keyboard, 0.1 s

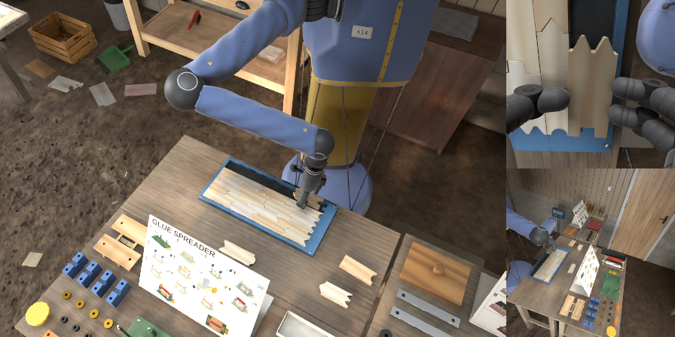R 198 1277 783, 0 100 1, 52 0 85, 38, tips 0 -32 159, 15 29 160, -15 29 160. Base. Camera 1326, -1 81 58, 100 1 0

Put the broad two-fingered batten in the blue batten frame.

> w1 x15
